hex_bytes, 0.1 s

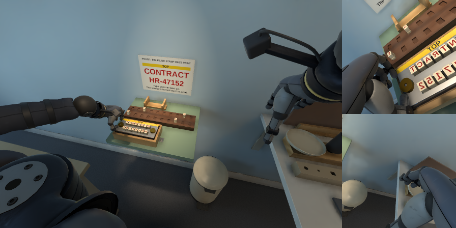R 225 225 217, 0 100 0, 52 0 85, 96, tips 15 -12 123, 21 106 124, 4 106 125, -13 107 122, -28 104 102. L -257 498 457, -1 100 -1, -23 -1 -97, 22, tips 21 -21 107, 17 -72 107, 7 -44 74, -10 -40 66, -21 -39 60. Camera 1352, 0 69 73, 100 0 0

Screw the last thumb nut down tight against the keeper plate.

7FF7FE8008008008030008008008008008008008008008008008008008008008008208398028008017F9D07800800800800800800800800800800800800800800800
